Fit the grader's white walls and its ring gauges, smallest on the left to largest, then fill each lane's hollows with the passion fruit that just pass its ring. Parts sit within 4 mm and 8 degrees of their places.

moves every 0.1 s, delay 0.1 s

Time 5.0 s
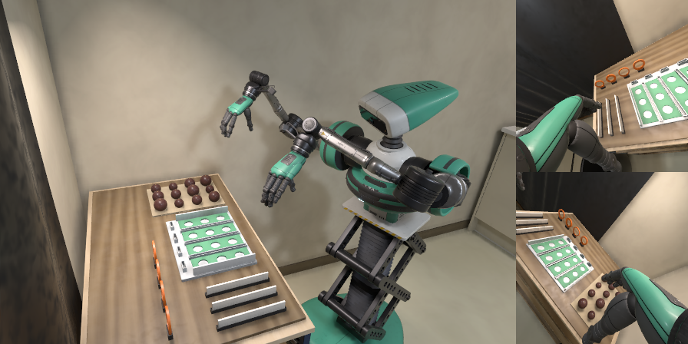C527 R490620578500600500423500437096t515488623i521606624m504606625r487607622l472604602e549633635 L525632479500600500577500563096t515512623i521394624m504394625r487393622l472396602e608604441

hold
R503500494
R506500485
R510499475
R514499467
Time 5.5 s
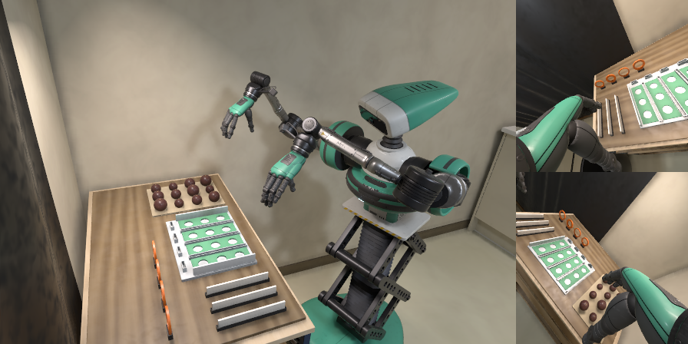C527 R492621574500600500423500437096t515488623i521606624m504606625r487607622l472604602e549632634 L525632479500600500577500563096t515512623i521394624m504394625r487393622l472396602e608604441

R514500467
R511500474
R506500485
hold
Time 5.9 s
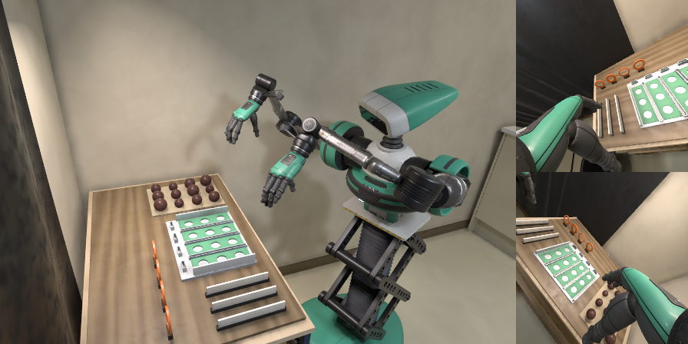C527 R497621561500600500423500437096t515488623i521606624m504606625r487607622l472604602e545629632 L525632479500600500577500563096t515512623i521394624m504394625r487393622l472396602e608604441

hold
hold
R501499500
B502499496
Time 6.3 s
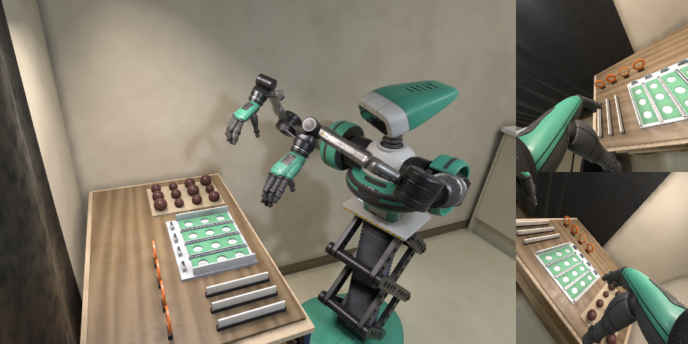C527 R497621561500600500423500437096t515488623i521606624m504606625r487607622l472604602e545629632 L525632479500600500577500563096t515512623i521394624m504394625r487393622l472396602e608604441

B507498486
B513495472
B519492459
L497501500 B524489447
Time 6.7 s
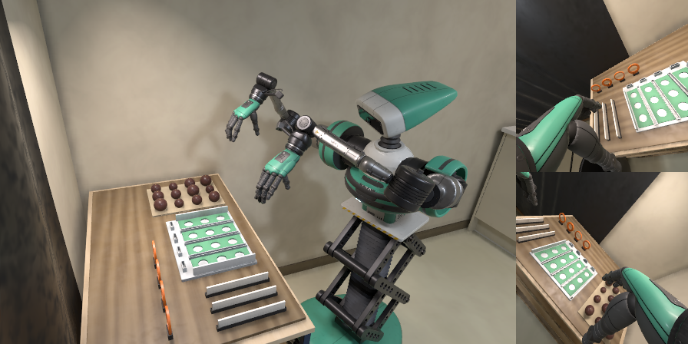C527 R496620566500600500420500440096t515488623i521606624m504606625r487607622l472604602e546629634 L520631482499600500580501560096t515512623i521394624m504394625r487393622l472396602e602604442

B529488438
B532486431
B533485427
B533485426
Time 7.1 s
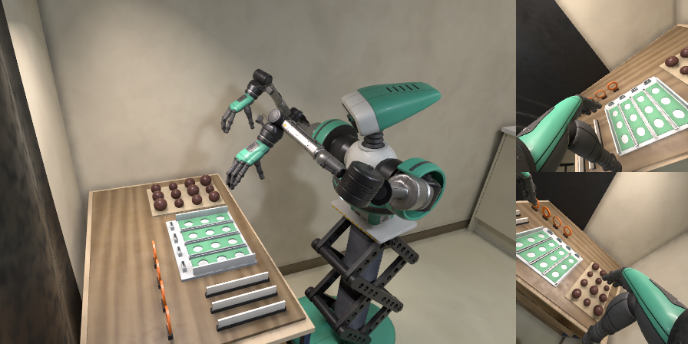C527 R489620590500600500409500458096t515488623i521606624m504606625r487607622l472604602e552629645 L496632504500600500591500542096t515512623i521394624m504394625r487393622l472396602e572604446

B532485428
B531486432
B528488439
B523490449
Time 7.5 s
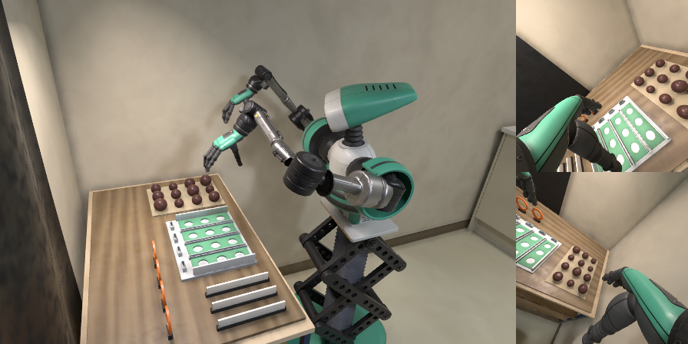C527 R488621617500600500402500478096t515488623i521606624m504606625r487607622l472604602e562629657 L477632531500600500598500522096t515512623i521394624m504394625r487393622l472396602e539604458

B517493461
B512495474
B506498487
hold
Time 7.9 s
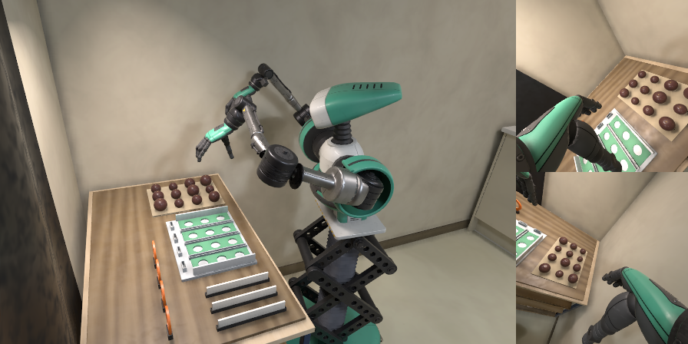C527 R490621629500600499401500488096t515488623i521606624m504606625r487607622l472604602e569629663 L470632545500600500599500512096t515512623i521394624m504394625r487393622l472396602e521604468

hold
hold
hold
hold
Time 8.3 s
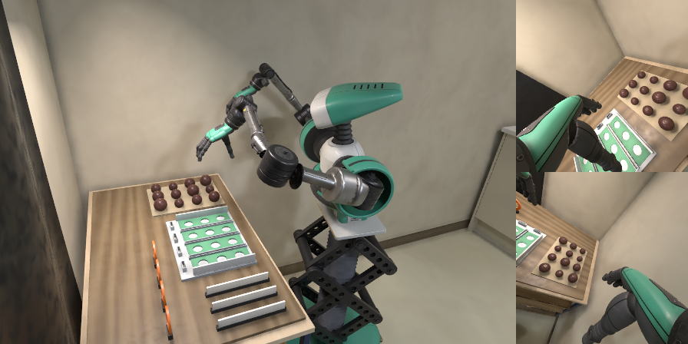C527 R491620629500600500401500489096t515488623i521606624m504606625r487607622l472604602e569629663 L470632545500600500599500512096t515512623i521394624m504394625r487393622l472396602e520604469

hold
Li501500500r500505501
Lm501500500r500528499l501515506
Li502500500m502500500r501560477l505546502
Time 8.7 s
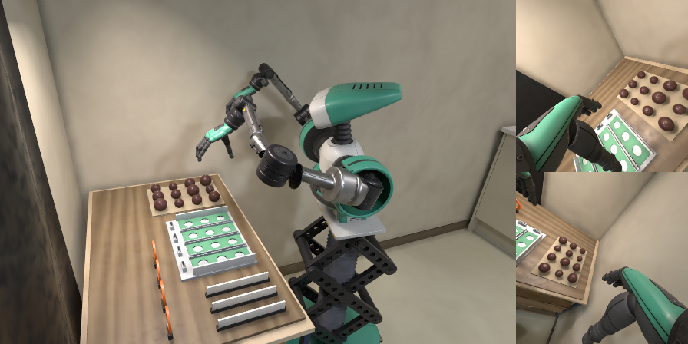C527 R491620629500600500401500489096t515488623i521606624m504606625r487607622l472604602e569629663 L470632545500600500599500512096t515512623i521394624m504394625r488394622l472396602e520604469

Lr502559452l507563477
Lr505534448l506547454
Ll504519458
Ll500500480
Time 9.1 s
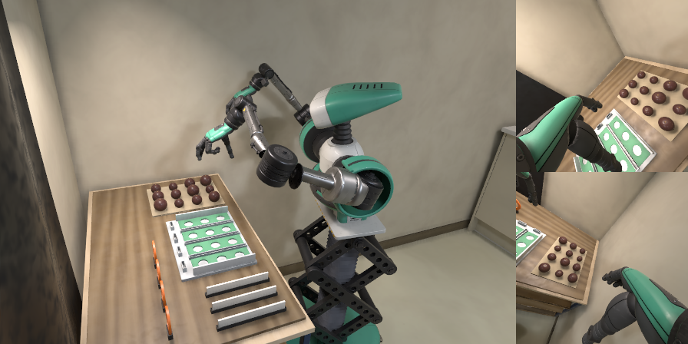C527 R491620629500600500401500489096t515488623i521606624m504606625r487607622l472604602e569629663 L470632545500600500599500512096t515512623i523394624m506394625r490461573l478463573e520604469

Lr500499497l501500496
Ll501499497
Ri501500500r500495501 Ll501500498
Rm501500500r500472499l501485506 Ll500499498
Ri502500500m502500500r501440477l505454502 Ll500500499
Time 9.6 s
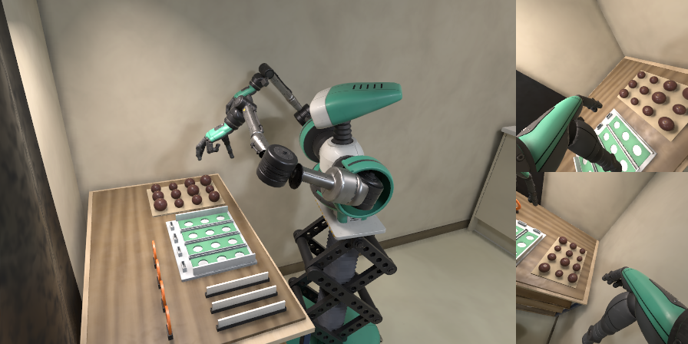C527 R491620629500600500401500489096t515488623i522605624m504606625r487603622l472604602e569629663 L470632545500600500599500512096t515512623i523394624m506394625r490460566l479461560e520604469

Rr502442452l507437477
Rr505467448l506453454
Rr503492468l504482458
Rr500499492l500499479
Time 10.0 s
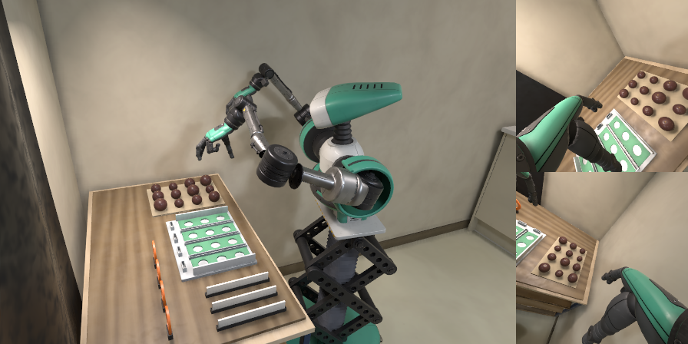C527 R491620629500600500401500489096t515488623i523606624m506606625r490540573l478537573e569629663 L470632545500600500599500512096t515512623i523394624m506394625r490460566l479461560e520604469

Rr500500498l501500496
Rr499500498l501500497 L502500495500502500500t500496501i501507501m500504500
L505500483500507500500t500490501i501513501m500510500
Rl500501498 L509499470501512501500t500489501i500514501m500512500
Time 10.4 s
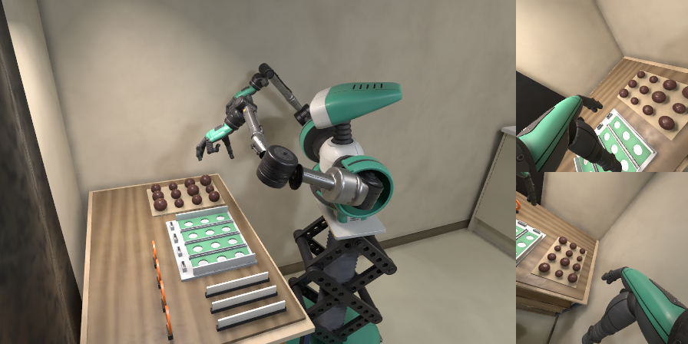C527 R491621630500600500401500489096t515488623i523606624m506606625r490540567l479538561e569629663 L470632544500600500600500509096t515510624i524399625m506396625r490460566l479461560e520604467

L512499459501516501500t500487500i500512500m500512500
L514500454501518501500t500488500i500511500m500512500
L513500455501519501500t500487500i500511500m500512500e526515446
L512500458500519501500t500487500i500511500m500512500
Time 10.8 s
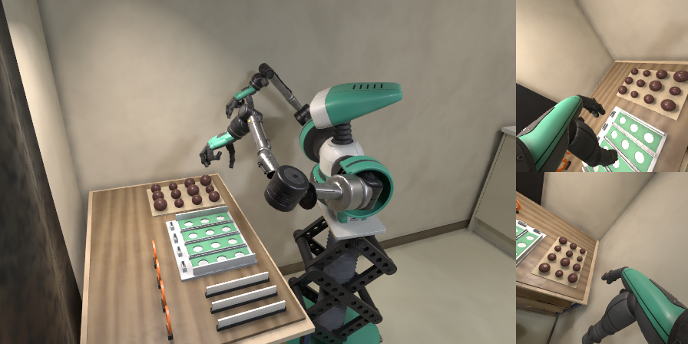C527 R491620629500600500401500488096t515488623i523606624m506606625r490540567l479539560e569629663 L475632526498600502599503485065t515494624i524416626m506412625r490460566l479461560e526609447

L511499461500519500500t500488500i500512500m500512500
L511500464501519500500t500490500i500507500m500512500
L510499466501519501500t500491500i500506500m500505500
L509500467500519501500t500498500m500505500
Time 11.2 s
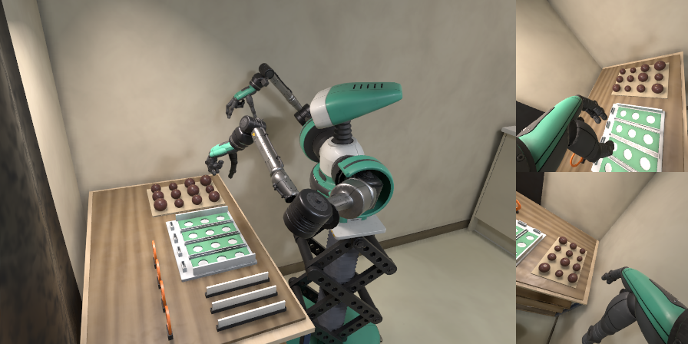C527 R491620629500600500401500489096t515488623i523606624m506606625r490540567l479539560e569629663 L480632510497600503590505458037t515480624i524428626m506427625r490460566l479461560e537616429

L508500469500519501500t500497500
L508499470501519501500t500497499i500503499m500503499r500500499
L508499469501519501500t499500500i500501500m500501500r499500500
L509500468500519501500t500497500i500502500m500502500
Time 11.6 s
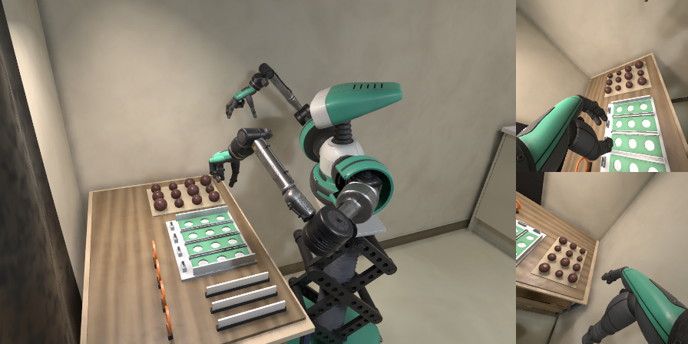C527 R491620629500600500401500489096t515488623i523606624m506606625r490540567l479539560e569629663 L483632498496600505577507436031t515476624i524431625m506430625r490460566l479461560e548622419

L509500469500519501500t501492498i499504499m500504499r500500498l500500498
L509501468500519501500t500499500i500499500m501500500r501500500l500499500e518504491
L509506466500519501500l500500501e520503491
L509513466500517501500r500500501l500500501
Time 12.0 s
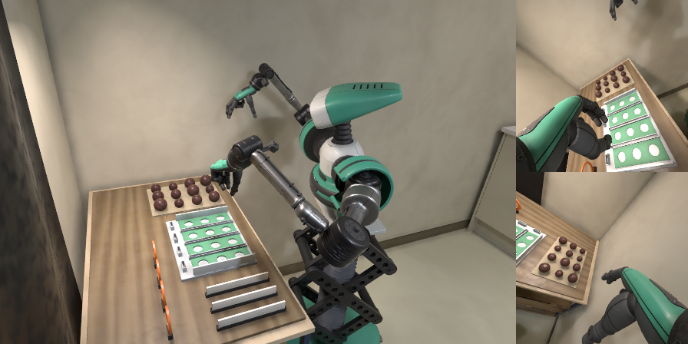C527 R491620629500600500401500489096t515488623i523606624m506606625r490540567l479539560e569629663 L486632484495600507556508417022t516471623i523434625m506433624r490460565l479461559e557625414

L509523468500514500500
L509533471500509500500t500501500
L507538476500504500500
L506540480
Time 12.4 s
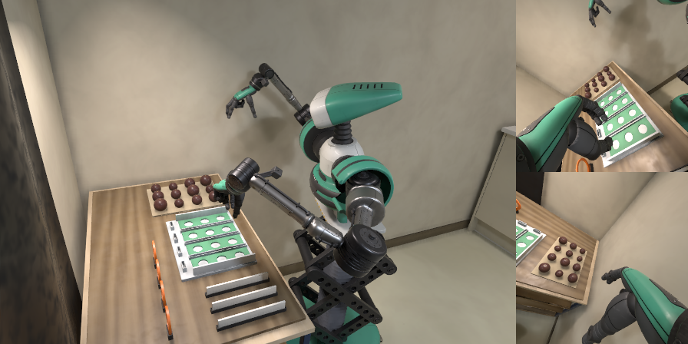C527 R491620629500600500401500489096t515488623i523606624m506606625r490540567l479539560e569629663 L490643469495600508537509408029t515475624i524431625m507431625r490460566l478461560e567629410

L505541481
L505542481
L505542481500500500500
L506541481
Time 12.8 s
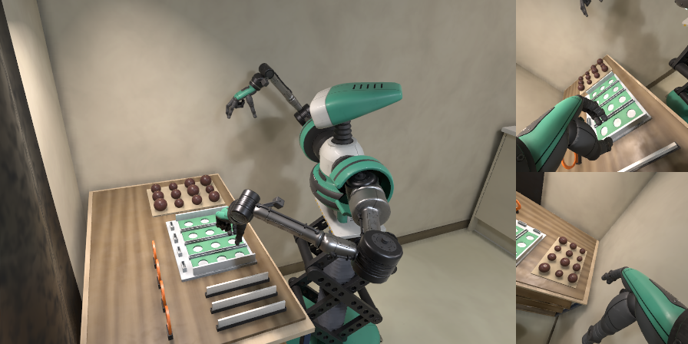C527 R491620629500600500401500489096t515488623i523606624m506606625r490540567l479539560e569629663 L492662460496600508537509407029t515475624i524431625m507431625r490460566l478461560e576631408

L506541481
L505539482
L504533485
L504524489
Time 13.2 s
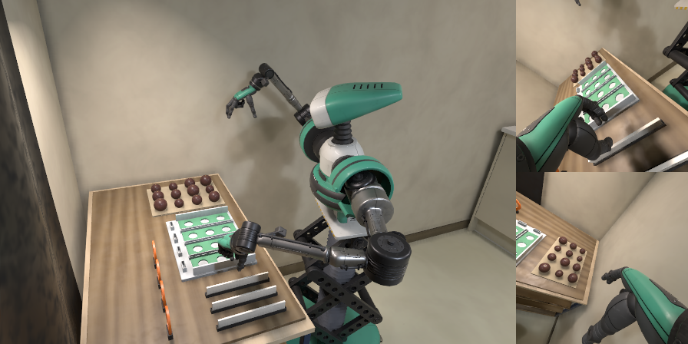C527 R491620629500600500401500489096t515488623i523606624m506606625r490540567l479539560e569629663 L494679453496600508537509407029t515475624i524431625m507431625r490460566l478461560e582632407

L502512494
hold
hold
hold
hold
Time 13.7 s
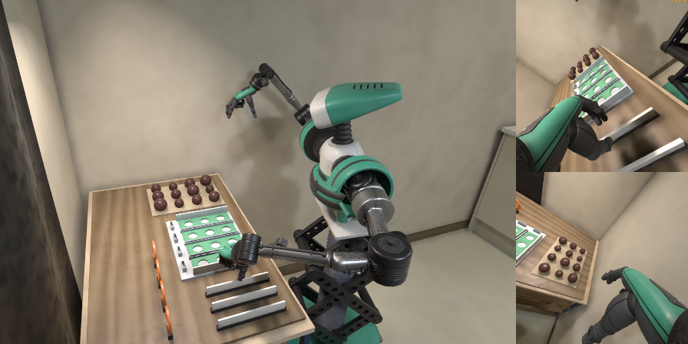C527 R491620629500600500401500489096t515488623i523606624m506606625r490540567l479539560e569629663 L495683450496600508537509407029t515475624i524431625m507431625r490460566l478461560e584632407

L501511502t500496500i500505500m500504500
L501521503m500505500
L501524502t500496500i500505500
L501520501t500497500i500505500m500505500
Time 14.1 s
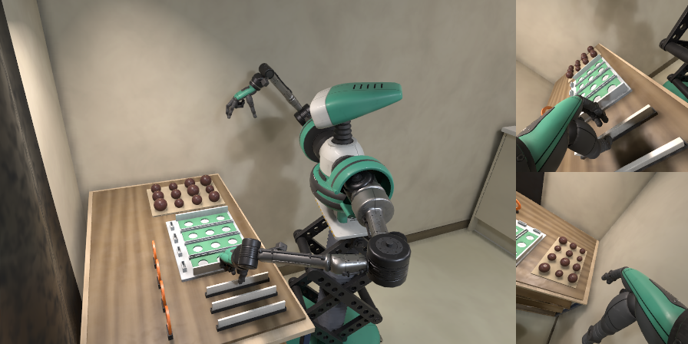C527 R491620629500600500401500489096t515488623i523606624m506606625r490540567l479539560e569629663 L495689451496600508537509407022t515472624i524435625m507435625r490460566l478461560e583633407

L501512500t500497500i500505500m500505500
Lt500497500i500505500m500505500
Lt500497500i500506500m500505500
Lt500496500i500506500m500505500
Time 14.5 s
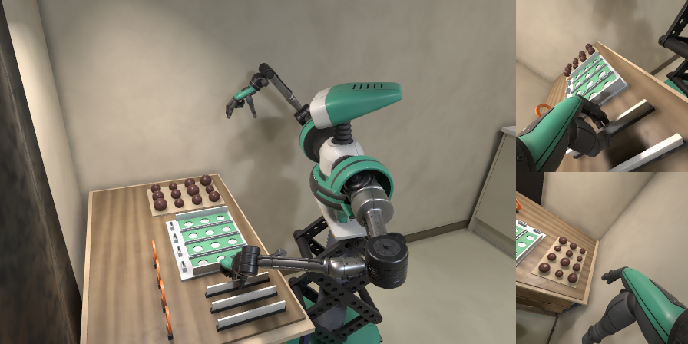C527 R491620629500600500401500489096t515488623i523606624m506606625r490540567l479539560e569629663 L495694451496600508537509407014t515469624i524440626m507440625r490460566l478461560e583634407

Lt500496500i500506500m500505500
Lt500496500i500506500m500505500
Lt500496500m500505500
Lt500498499i499503498m499501499
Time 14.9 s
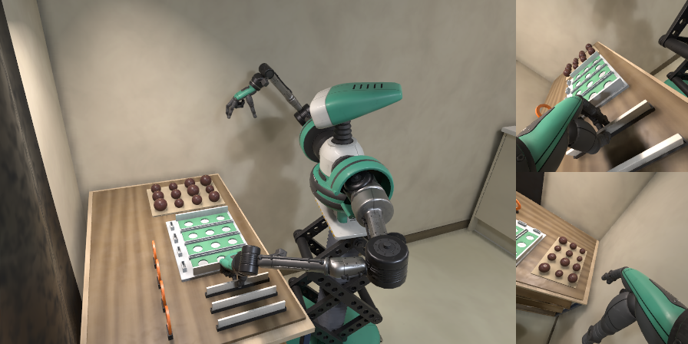C527 R491620629500600500401500489096t515488623i523606624m506606625r490540567l479539560e569629663 L495694451496600508537509407004t515465624i524447626m507446626r490460566l478461560e583634407

Lt501491497i498505497m499503497r500500498l500500498
Lt501484494i498507496m499506496r500500497l501500497
L500498500t502483494i498508497
L499491502r500500497l501499497
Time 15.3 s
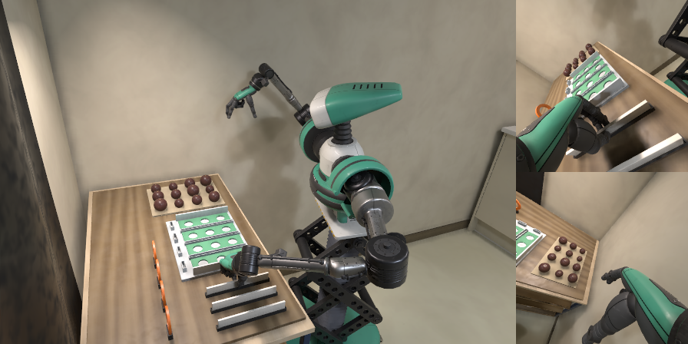C527 R491620629500600500401500489096t515488623i523606624m506606625r490540567l479539560e569629663 L495694451496600508537509407001t515464624i524448625m506447624r490460564l479461558e583634407

L497483506i498509497m499507497r500500497
L490479518l500500498
L483477531r500500497l500500498e480504502
L479477539e472505504
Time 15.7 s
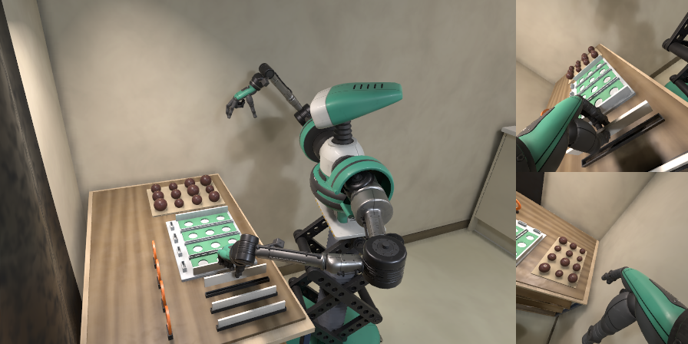C527 R491620629500600500401500489096t515488623i523606624m506606625r490540567l479539560e569629663 L492686457496600508537509407001t515464624i525448626m506447625r490460561l479460555e581634407

L477478543r500499497l500499498e466506507
L476482545
L475486546
L475492547r499499499l500499498
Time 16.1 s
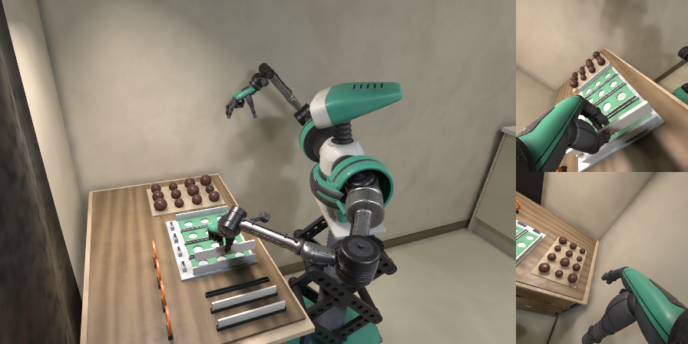C527 R491620629500600500401500489096t515488623i523606624m506606625r490540567l479539560e569628663 L484679473496600508537509407001t515464624i525448626m506447625r490459558l479459553e567637411

L475497548500501500500
L475499548e459504522
L475500548i497509496r500499499e462502524
L476501545e465502526
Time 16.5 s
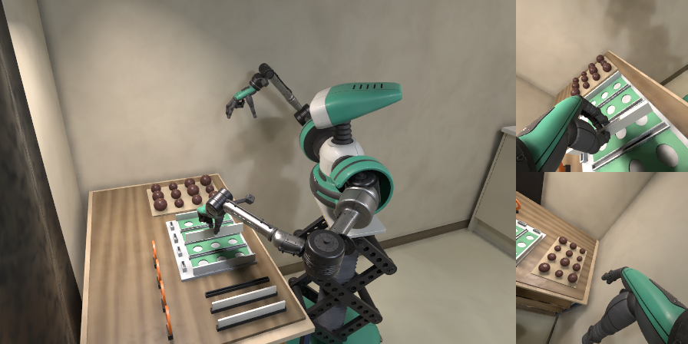C527 R491621629500600500401500489096t515488623i523606624m506606625r490540567l479539560e569629663 L472677496497600508536508407001t515464624i525448626m506447625r490458557l478458551e549640420

L477501543
L479503540
L480503538
L483503532
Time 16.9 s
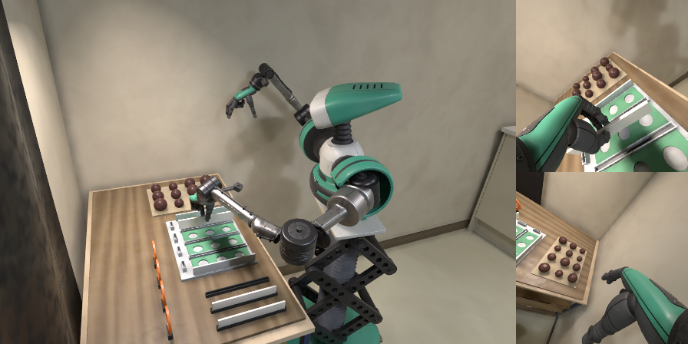C527 R491620629500600500401500489096t515488623i523606624m506606625r490540567l479539560e569629663 L463677513497600508536508407001t515464624i524448625m506447625r490458556l478458551e534641432

L486503525
L492502514
hold
hold
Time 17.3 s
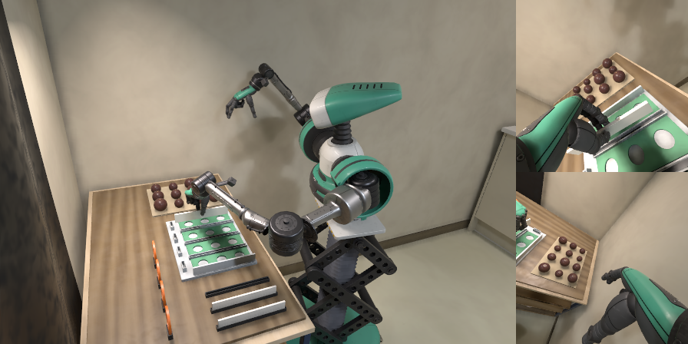C527 R491621630500600500401500489096t515488623i523606624m506606625r490540567l479539560e569629663 L458679524497600508536508407001t515464624i524448625m506447625r490458556l478458551e527642442

L501499499500500501500
hold
hold
hold
L507506503498498503500
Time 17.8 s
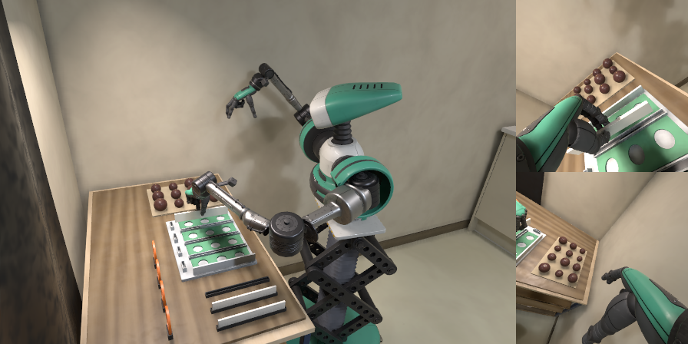C527 R491620629500600500401500489096t515488623i523606624m506606625r490540567l479539560e569629663 L458679524496600508536509407001t515464624i524448625m506447625r490458556l478458551e528642441

L514513505496496506500e507498490
L513515505497497506500e506499491
L508513504498499504500
L503509501
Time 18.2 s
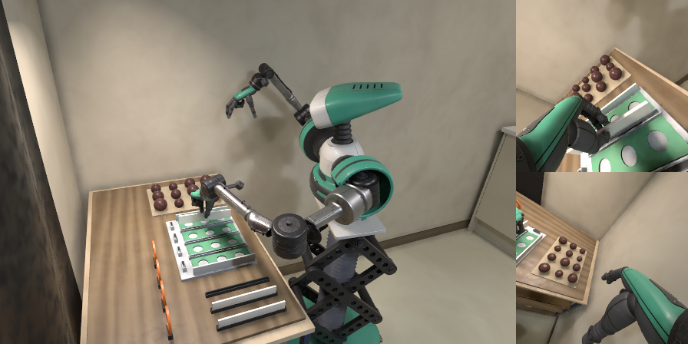C527 R491620629500600500401500489096t515488623i523606624m506606625r490540567l479539560e569629663 L461683525489599504539508408001t515464624i524448625m506447625r490458556l478458551e530642438

hold
L500499500
hold
hold
hold
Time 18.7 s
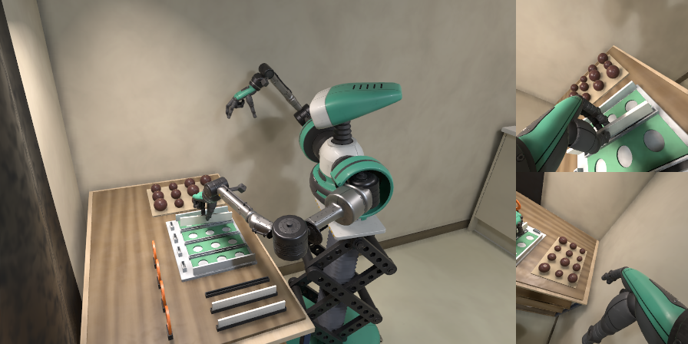C527 R491620629500600500401500489096t515488623i523606624m506606625r490540567l479539560e569629663 L462685526488599503539507408001t515464624i524448625m506447625r490458556l478458551e530642438

L500501500
L500503500
L501504500
L501504500
L501504500
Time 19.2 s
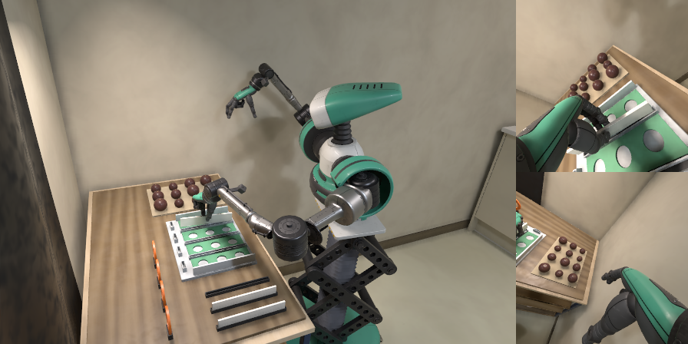C527 R491620629500600500401500489096t515488623i523606624m506606625r490540567l479539560e569629663 L462686526488599503539507408001t515464624i524448625m506447625r490458556l478458551e530643438

L501505500501499499500
L500505500501499498500
L499504500501500497500
L499504500501500497500
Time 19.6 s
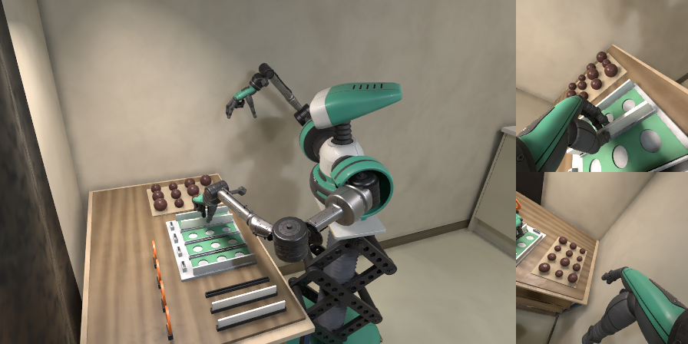C527 R491620629500600500401500489096t515488623i523606624m506606625r490540567l479539560e569629663 L462689526490599504540508409001t515464624i524448625m506447625r490458556l478458551e530644438

L500504500501500497500
L500504499501500498500
L500504500t501484495i497510496m500506497r500499499
L500503500
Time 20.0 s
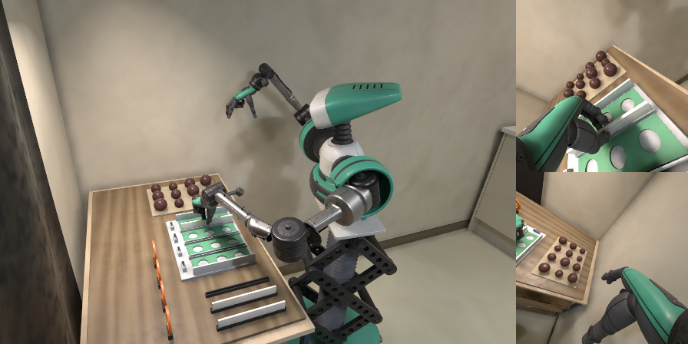C527 R491620629500600500401500489096t515488623i523606624m506606625r490540567l479539560e569629663 L462690526494600505540507409001t515464624i524448625m506447625r490458556l478458551e530645439

hold
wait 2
L500502500t501492497i498505498m500503498
L500503500t500500499i500500501m500501500
Lt500501500i500499500m500499500
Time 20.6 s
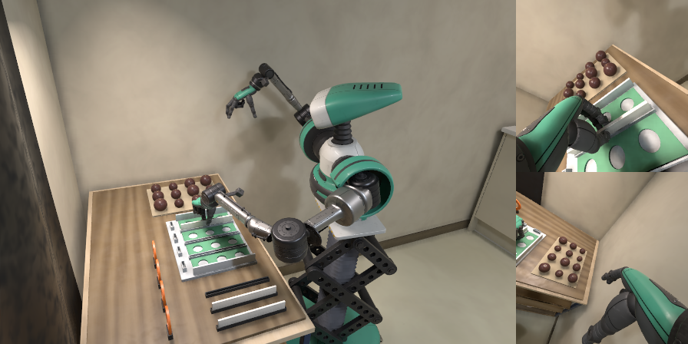C527 R491620629500600500401500489096t515488623i523606624m506606625r490540567l479539560e569629663 L462691526494600505540507409001t515464624i524448625m506447625r490457556l478458551e530645439

Lt500501500i500498499m500498500
Lt500502500i501495500m500497500
L500498499t500498500i500500499m500501500
L501488498t500504500i500495499m500495500r500500501
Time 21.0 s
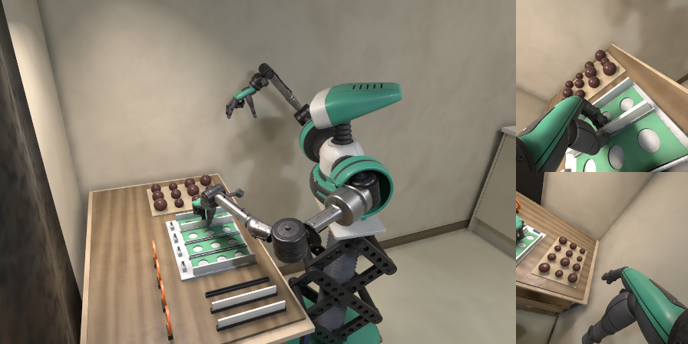C527 R491620629500600500401500489096t515488623i523606624m506606625r490540567l479539560e569629663 L462692526494600505540507409005t514466624i524446626m506445625r490457556l478458551e530646439

L503478494t500509500i500487500m500489500r500501502l500501501
L509477480501501499500t501511500i500485500m500486500r500502506l500502505
L516481465t501507500r500501504l500501504
L520488455t500502500r500501506l501501506e530492467
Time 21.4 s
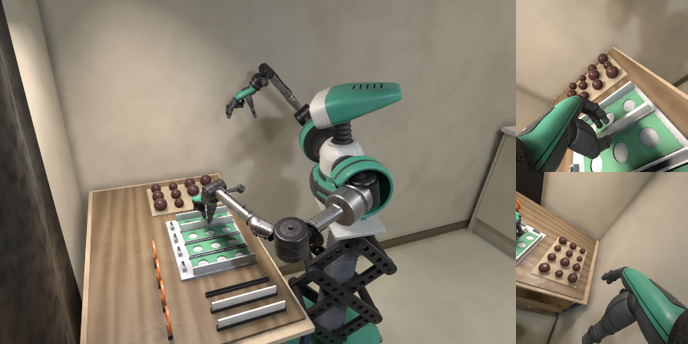C527 R491620629500600500401500489096t515488623i523606624m506606625r490540567l479539560e569629663 L463686524494600505540507409019t514472624i524437626m506438625r490458557l478459551e532643436

L522494451r500501505e534493467
L522498451500501499500l501501504e536495470
L523501451l500500502
L522500451501501499500r500500501l500500501
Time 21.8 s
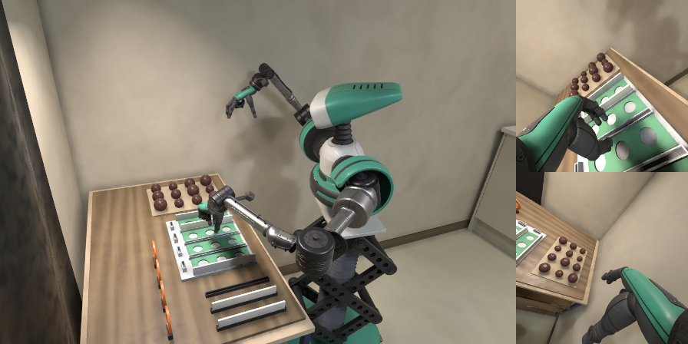C527 R491620629500600500401500488096t515488623i523606624m506606625r490540567l479539560e569629663 L471681504494600506539508408030t515476624i524431625m506431625r490459564l479461558e546641422

L522500450
L522500450
L523501451500501499500
L522501451
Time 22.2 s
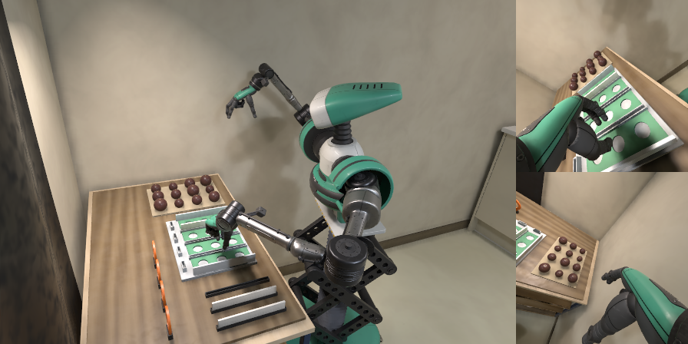C527 R491620629500600500401500489096t515488623i523606624m506606625r490540567l479539560e569629663 L481681483495600507538509408030t515476624i524431625m506431625r490460566l479461559e563638412

L522500451501501499500
L522501451
L522501451500501499500
L521502454
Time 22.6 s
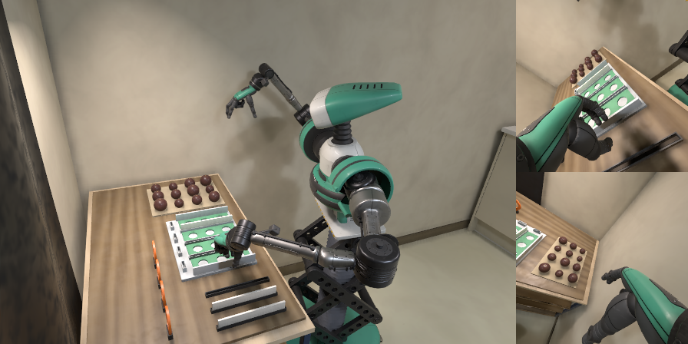C527 R491620629500600500401500489096t515488623i523606624m506606625r490540567l479539560e569629663 L491682459495600508537510408030t515476624i524431625m506431625r490460566l479461559e579634408

L519504458
L516505465
L512504473
L506502486
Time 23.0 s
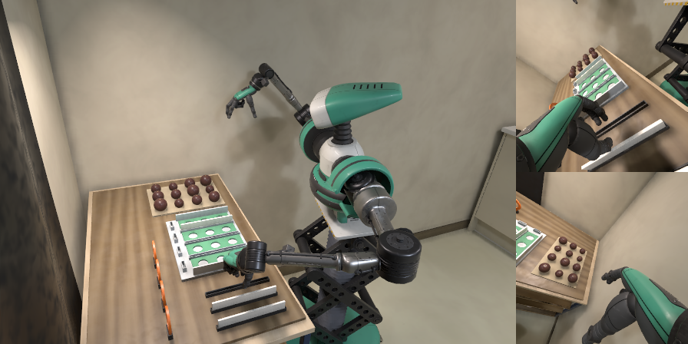C527 R491620629500600500401500489096t515488623i523606624m506606625r490540567l479539560e569629663 L499683441495600508536509407030t515476624i524431625m506431625r490460566l479461559e589629407

L502501496
L500500500
hold
hold
L500511500t500496500i499506500m500505500
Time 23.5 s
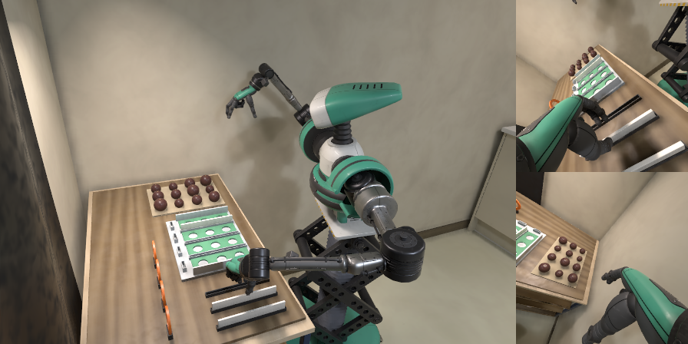C527 R491620629500600500401500489096t515488623i523606624m506606625r490540567l479539560e569629663 L501684437496600508536509407030t515476624i524431625m506431625r490460566l479461559e590629407

L500522500500501500500
L500524500t500496500i500506500
L500520500t500496500i500506500m500505500
L501511500i500506500
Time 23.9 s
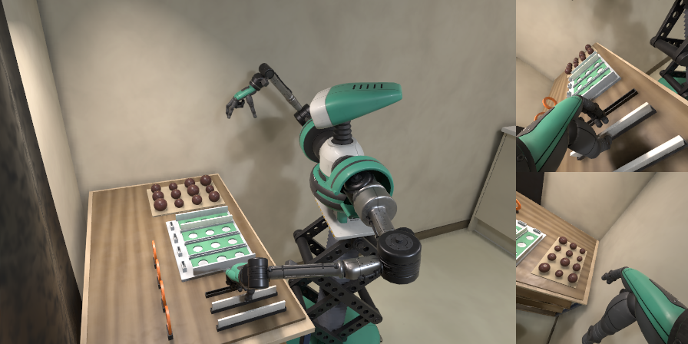C527 R491620629500600500401500489096t515488623i523606624m506606625r490540567l479539560e569629663 L500691437496600508536509407021t515472624i524436626m506435625r490460566l479461559e589630407

L501504500t500497500i500506500m500505500
Lt500497500i500506500m500505500
Lt500496500i500506500m500505500
Lt500496500i500506499m500505500
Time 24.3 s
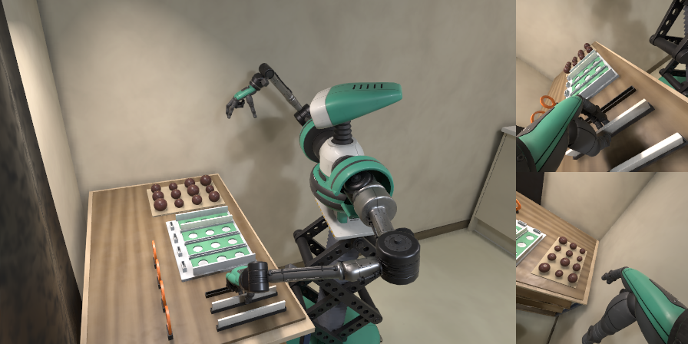C527 R491620629500600500401500489096t515488623i523606624m506606625r490540567l479539560e569629663 L501694437496600508536509407009t515468624i524444626m506442625r490460566l479461559e589630407

Lt500496500m500505500
Lt500500501i500501500m500505500
Lt500497499i499502499m500501499
Lt501490497i498505498m500502498r500500499l500500499
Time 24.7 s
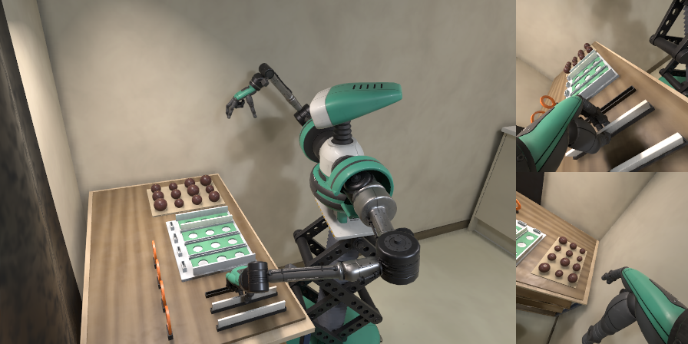C527 R491620629500600500401500489096t515488623i523606624m506606625r490540567l479539560e569629663 L501694437496600508536509407004t515466625i524447626m506447626r490460566l479461559e589630407

Lt502483494i498508497m500504497r500500497l501500497
L500498500t502483494i498509497m500506497
L499491501i498510496m499507496r500500497
L497483505m499507497r500500497l501500498
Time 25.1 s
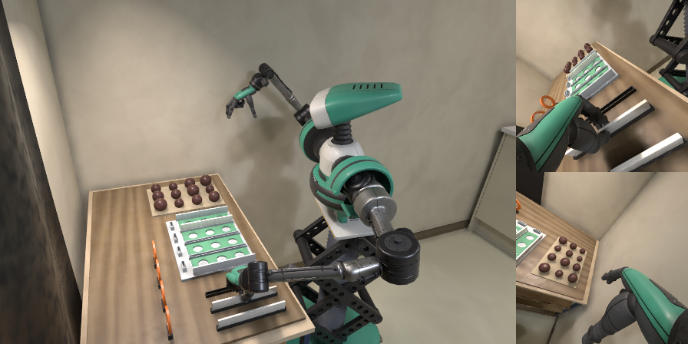C527 R491620629500600500401500489096t515488623i523606624m506606625r490540567l479539560e569629663 L501693437496600508536509407001t515463624i524448626m507447625r490460563l479461557e589630407

L491479516i497510496l500500498
L485479528r500500497l500500498
L480478536t502484494r500500497l500500498
L478478540e474507502
